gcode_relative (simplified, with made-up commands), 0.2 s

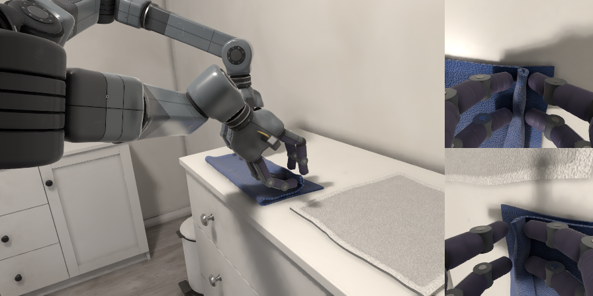R 541 405 992, 44 41 -80, -58 -55 -60, 16, tips 22 -20 175, 22 15 174, -22 16 174, -22 -17 175. L 381 599 980, 0 0 -100, 73 69 0, 16, tips 22 19 175, 22 -16 175, -22 -16 174, -22 17 175. Camera 673 -338 1313, -34 88 -31, 94 33 -10

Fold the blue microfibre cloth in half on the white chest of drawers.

T1 G91 G1 X1.2 Y0.7 Z2.0 A0.0 B0.0 C0.0 S44.3
T1 M100 (thumb) 0.0 -2.1 0.0
T1 M100 (index) 0.0 3.4 0.4
T1 M100 (middle) 0.0 3.0 0.5
T1 M100 (ring) 0.0 -2.4 0.0
T2 G91 G1 X1.8 Y1.7 Z-0.2 A0.0 B0.0 C0.0 S44.5
T2 M100 (thumb) 0.0 2.7 -0.4
T2 M100 (index) 0.0 -3.2 -0.3
T2 M100 (middle) 0.0 -2.8 -0.2
T2 M100 (ring) 0.0 2.6 0.0
